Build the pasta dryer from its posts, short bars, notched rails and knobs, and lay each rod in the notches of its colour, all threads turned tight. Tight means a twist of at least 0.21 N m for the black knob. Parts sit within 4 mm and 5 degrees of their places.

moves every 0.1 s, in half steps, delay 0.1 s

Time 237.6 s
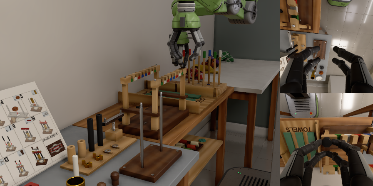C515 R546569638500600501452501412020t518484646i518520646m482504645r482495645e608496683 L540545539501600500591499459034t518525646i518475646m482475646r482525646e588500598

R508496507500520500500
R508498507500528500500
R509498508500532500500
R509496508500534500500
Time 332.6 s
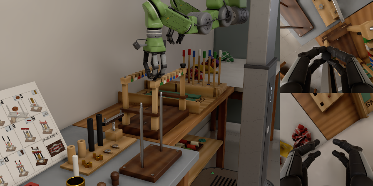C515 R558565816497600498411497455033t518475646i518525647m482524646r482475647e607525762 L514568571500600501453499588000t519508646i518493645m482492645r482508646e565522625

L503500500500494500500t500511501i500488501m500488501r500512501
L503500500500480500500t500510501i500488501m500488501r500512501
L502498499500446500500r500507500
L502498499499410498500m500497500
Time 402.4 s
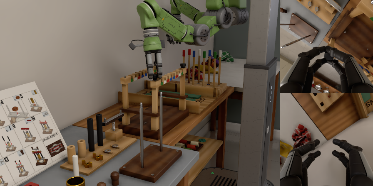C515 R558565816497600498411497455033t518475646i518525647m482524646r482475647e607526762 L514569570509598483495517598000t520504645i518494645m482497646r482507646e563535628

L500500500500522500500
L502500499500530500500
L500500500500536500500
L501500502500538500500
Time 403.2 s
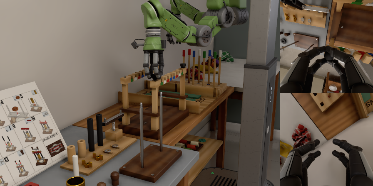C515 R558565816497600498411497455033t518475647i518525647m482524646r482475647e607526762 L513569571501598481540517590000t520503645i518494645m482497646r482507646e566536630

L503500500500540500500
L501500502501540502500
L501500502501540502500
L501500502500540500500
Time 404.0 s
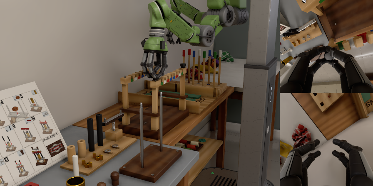C515 R558565816497600498411497455033t518475647i518525647m482524646r482475647e607526762 L513569571490598484584517552000t520503645i518494645m482497646r482507646e569537631

L501500502500540500500
L503500500500540500500
L504500502500540500500
L502500503500540500500
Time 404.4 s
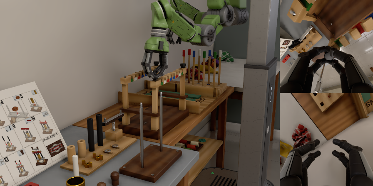C515 R558565816497600498411497455033t518475647i518525647m482524646r482475647e607526762 L513569572486598488595517526000t520503645i518494645m482497646r482507646e570536631

L501500502501538502500
L503500500501538502500
L504500502500540500500
L502500503500540500500
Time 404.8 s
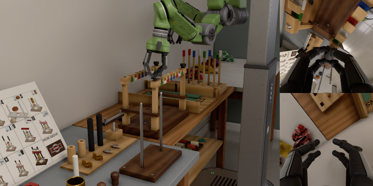C515 R558565816497600498411497455033t518475646i518525647m482524646r482475647e607526762 L513569572483598492598517498000t520503645i518494645m482497646r482507646e571535631

L504500502500540500500
L504500502500540500500
L504500502500540500500
L504502502500540500500
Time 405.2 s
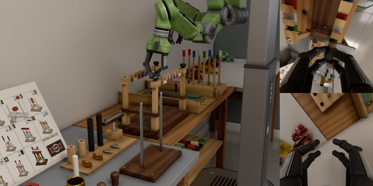C515 R558565816497600498411497455033t518475646i518525647m482524646r482475647e607526762 L513569573481598498593517469000t520503645i518494645m482497646r482507646e571533630

L504500502500540500500
L504500502500540500500
L504502502500538500500
L504500502500538500500e494498489
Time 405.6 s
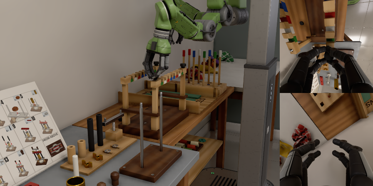C515 R558565816497600498411497455033t518475646i518525647m482524646r482475647e607526762 L513569573481598503580517443000t520503645i518494645m482497646r482507646e570531629

L504500502500540500500
L504502499500540500500
L504500499500540500500
L504500502500540500500e493494491
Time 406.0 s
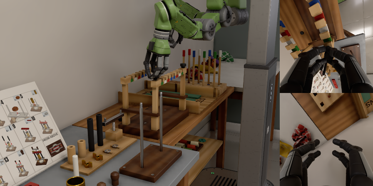C515 R558565816497600498411497455033t518475646i518525647m482524646r482475647e607526762 L513569573483598508561517422000t519504645i518494645m482497646r482507646e569529627

L504498502500540500500t499488494i500518491m500521488r500478489
L504500499500540500500t499493497i500511495m500514493r500485493
L504498499500540500500t499494498i500510496m500513494r500487494e493490491
L506498501500540500500t499495497i500509496m500512494r500488494
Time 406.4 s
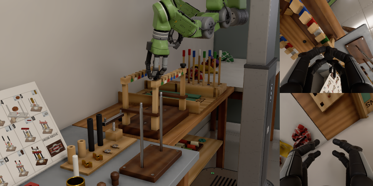C515 R558565816497600498411497455033t518475647i518525647m482524646r482475647e607526762 L514569574486598513535517408000t519504645i518493645m482497646r482507646e568527625

L504500502500540500500r500487494
L504500499500540500500t500494497e493492491
L504498499500540500500
L504498499500540500500i500510496
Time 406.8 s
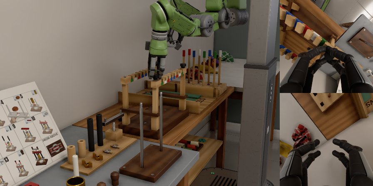C515 R558565816497600498411497455033t518475646i518525647m482524646r482475647e607526762 L514569574491598517507517402000t519504645i518493645m482497646r482508647e566525623

Re500498500 L504500499500540500500r500486494e492494493
L504500499498540501500t499493497i500511495
L503498498498540501500m500513493r500485493
L503500498500540500500t499492496i500513494m500515492r500484492
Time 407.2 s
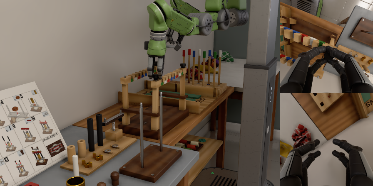C515 R558565816497600498411496455033t518475646i518525647m482524646r482475647e607526762 L515569574496598518478517404000t519504645i518493646m482497646r482508647e565523621

Re500498500 L504500499500540500500t499494497i500510496m500512494r500487494e492490493
L504500499500538500500
L504498499500538500500
Re500498500 L503498498500540500500e492492496
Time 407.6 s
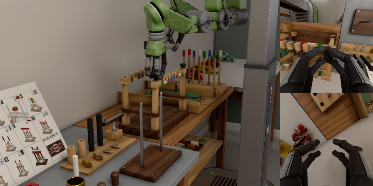C515 R558565816497600498411497455033t518475646i518525647m482524646r482475647e607526762 L515569573501598519452517414000t519504645i518493646m482497646r482508647e563520620

L503500498500540500500r500486494
L502500499500540500500i500511495
Re500498500 L503500500500540500500t499494497m500513494r500485494e494494499
L503500498500540500500t499493497i500512495m500513493r500485493
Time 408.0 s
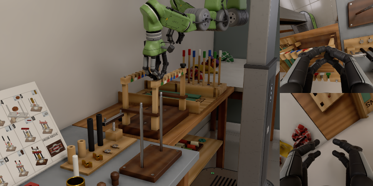C515 R558565816497600498411497455033t518475646i518525647m482524646r482475647e607525762 L516569573507598518429517432000t519504645i518493646m482497646r482508647e562518620

L503500498500540500500m500514493r500484493
L503500498500540500500t499493496i500513494r500484492
L503500498500540500500t499492496m500515492r500483492
L503500498498540501500t499491496i500515493m500516491r500481491
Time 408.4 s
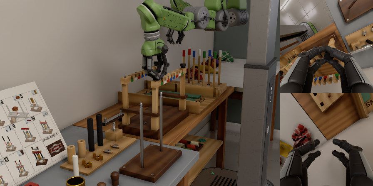C515 R558565816497600498411497455033t518475647i518525647m482524646r482475647e607525762 L516569573512598515412518456000t520503645i518492646m482497646r482508647e560516620

L502500499498538501500m500517491
L502500499500540500500
L502500499500540500500t499490495i500517492m500518490r500480490
L502500499500540500500i500518491r500479489
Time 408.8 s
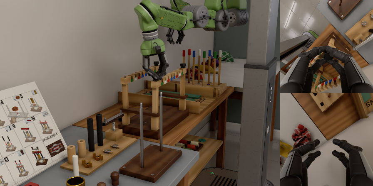C515 R558565816497600498411497455033t518475646i518525647m482524646r482475647e607525762 L516569572515598511403517483000t520503645i518492646m482497646r482508647e560515620

L503500498500540500500t499490494m500519489
L503500498500540500500t499489494i500520490m500520488r500477488
L502500499500538500500t499488494m500521488
L502500499500538500500t498488493i500521489
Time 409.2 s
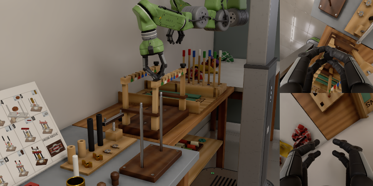C515 R558565816497600498411497455033t518475647i518525647m482524646r482475647e607525762 L516569572518598506402517512000t520503645i518492646m482497646r482508647e559516621

L500498497500540500500t498487493i500522488m500523487r500475487
L500498497500538500500m500524486r500474486
L502500499500524500500i500523488
Lt499486492i500523487m500525485r500474485
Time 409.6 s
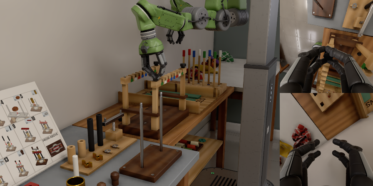C515 R558565816497600498411497455033t518475646i518525647m482524646r482475647e607525762 L516569571519598501409517538000t520503645i518493646m482497646r482508647e560517623

Li500524487r500473485
Lm500524485
hold
Re498498501 L501498502501500504500e503514500
L498498501501500507500
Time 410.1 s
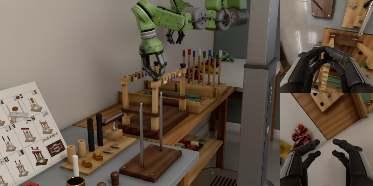C515 R558565816497600498411497455033t518475646i518525647m482524646r482475647e607525762 L516569571519598501410517539000t520503645i518493646m482497646r482508647e560517623

L498498501500500510500
L498498501499500511500
L498498504498498514500
L498498504498498514500
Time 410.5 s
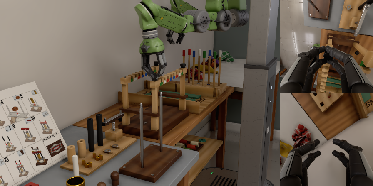C515 R558565816497600498411497455033t518475646i518525647m482524646r482475647e607525762 L515569572511599501409510539000t520503645i518493646m482497646r482507647e561520624

L497498502500500513500
L495498504500500513500
L497498502499500511500
hold
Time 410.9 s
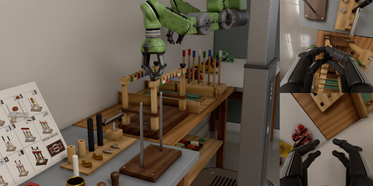C515 R558565816497600498411497455033t518475646i518525647m482524646r482475647e607525762 L514569572502600500408502538000t520503645i518493646m482497646r482507646e564523626

L500498500500500503500
hold
L503498498
hold
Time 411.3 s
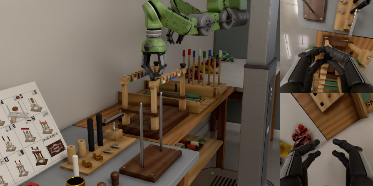C515 R558565816497600498411497455033t518475647i518525647m482524646r482475647e607525762 L514569572500600500408500538000t520503645i518493646m482497646r482507646e565524626

L504498499
L504498499
hold
hold
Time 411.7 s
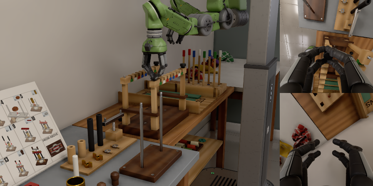C515 R558565816497600498411497455033t518475646i518525647m482524646r482475647e607525762 L514569572500600500408500538000t520503645i518493646m482497646r482507646e566524626

hold
L502498499t499488493i500521488m500522487r500476487
Lt499496497i500512494m500510493r500487493
Lt499506501i500500499m500496499r500500499
Lt499509501i500495501m500491500r500505500
Lm500493501
Lt498507502r500505501
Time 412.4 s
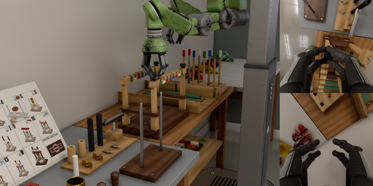C515 R558565816497600498411497455033t518475646i518525647m482524646r482475647e607525762 L514569572500600500408500538000t520506645i518491646m482493645r482508646e566524626

Lt498507502r500504501
Lr500504501
Lt498510502i500497500m500496500r500507501e499508498
Lt498511502r500508501
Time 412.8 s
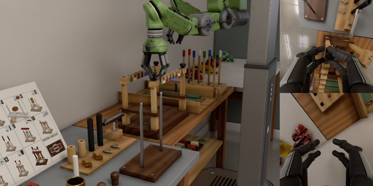C515 R558565816497600498411496455033t518475647i518525647m482524646r482475647e607525762 L515569572501600500408501538006t519510645i518488646m482488646r482511646e566524626

L498500501t498511502
L498500501501500502500t498510502m500499500r500507501
Lt498513502i500496500m500497500r500509501
Lt497513502r500510501
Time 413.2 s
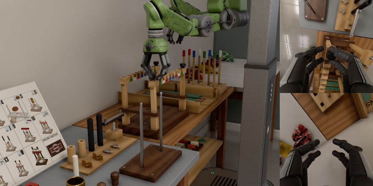C515 R558565816497600498411496455033t518475646i518525647m482524646r482475647e607525762 L515569572500600500408500538013t519514645i518485646m482485646r482515646e566525626

L494502502t497516502i500494500m500494500r500512501
L494502502t498516502m500496500r500513501
L494502502t498518502i500494500m500494500r500516501
L492504503t498517502r500517502
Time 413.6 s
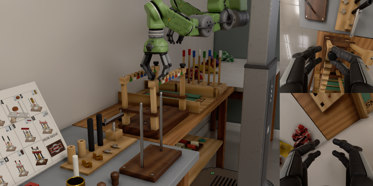C515 R558565816497600498411496455033t518475646i518525647m482524646r482475647e607525762 L516569572500600500408500538027t518522646i518480646m482480646r482517645e566525626

Lt499507501i500495500m500495500
L500502500t501495500r500499500
L504500499t502491499r500494500
hold
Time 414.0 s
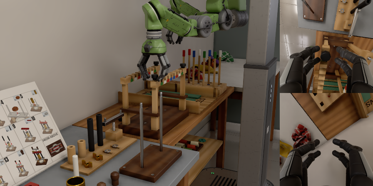C515 R558565816497600498411497455033t518475646i518525647m482524646r482475647e607525762 L514570572500600500408500538042t517532647i518474646m482475647r482531647e565526626

hold
hold
L502500499t500499500
hold
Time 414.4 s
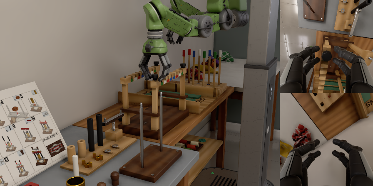C515 R558565816497600498411496455033t518475647i518525647m482524646r482475647e607525762 L514570572500600500408500538037t519527646i518474646m482474647r482526647e566526626

hold
hold
hold
hold
hold
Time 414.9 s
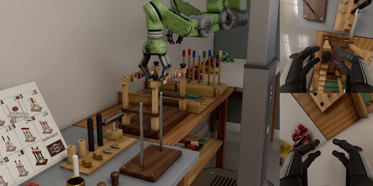C515 R558565816497600498411497455033t518475646i518525647m482524646r482475647e607525762 L514570572500600500408500538036t519526646i518474646m482474647r482526647e566526626

hold
L502496499t500495500i500505500m500505500r500495500
L502492499
L503492500500494500500t500496500i500505500r500495500
L503494500500482500500t500495499i500508498m500509498r500491498
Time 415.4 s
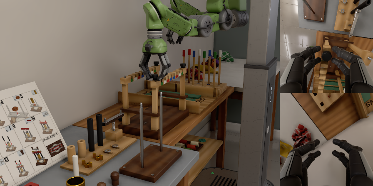C515 R558565816497600498411497455033t518475646i518525647m482524646r482475647e607525762 L514569572500600500407500538028t519522646i518478646m482478647r482522647e565526626

L503496500500448500500t500499500i500501500m500501500r500499500
L503496500500414500500
L503498500500396500500
L502500499500394500500
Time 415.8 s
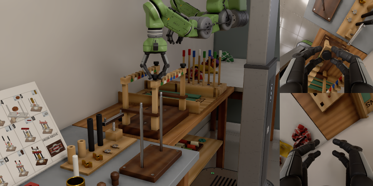C515 R558565816497600498411497455033t518475646i518525647m482524646r482475647e607525762 L514569572500600500400500494024t519520646i518480646m482480646r482520646e565527626

L502498499500394500500
L503498500500394500500e500504500
L503498500500394500500
L501500502501394502500e499500498
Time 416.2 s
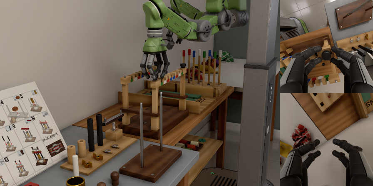C515 R558564816497600498411497455033t518475646i518525647m482524646r482475647e607525762 L514569572500600500433500425025t519520646i518480646m482480646r482520647e564530625

L500500500501394502500e499502498
L503498500500394500500e499498498
L503498500500394500500e499498498
L503498500500394500500e499498498
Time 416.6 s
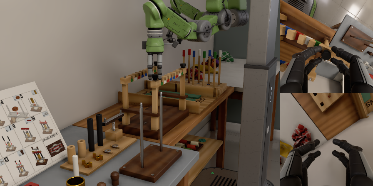C515 R558565816497600498411497455033t518475646i518525647m482524646r482475647e607525762 L514569572500600500504500400025t519520646i518480646m482480646r482520647e564531625

L503500500500394500500e499500498
L503498500501392502500e499498498
L503498500501394502500e499498498
L503498500500394500500e498500497
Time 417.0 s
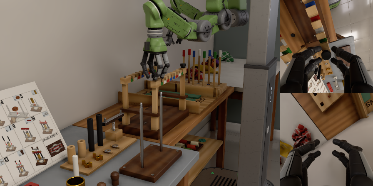C515 R558565816497600498411497455033t518475647i518525647m482524646r482475647e607525762 L514568572500600500574500432025t519520646i518480646m482480646r482521647e564531625

L502498499500394500500e498500497
L502498499501394502500e499500498
L503498500501394502500e500498500
L503500500500394500500t500498500i500502500m500502500r500498500e500500500
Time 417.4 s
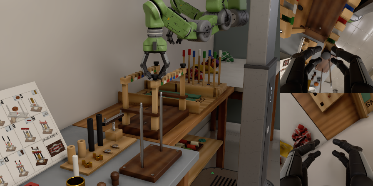C515 R558565816497600498411497455033t518475646i518525647m482524646r482475647e607525762 L514568572500600500600500503025t519520646i518480646m482480646r482521647e564531625

L503500500500394500500t500496499i500506498m500506498r500493498e499500498
L503498500500394500500t500499500i500502500m500502500r500498500e499500498
L503498500501392502500t500499500i500501500m500502500r500498500e499498498
L503498500501400502500t500493498i500510497m500510497r500490497e499500498
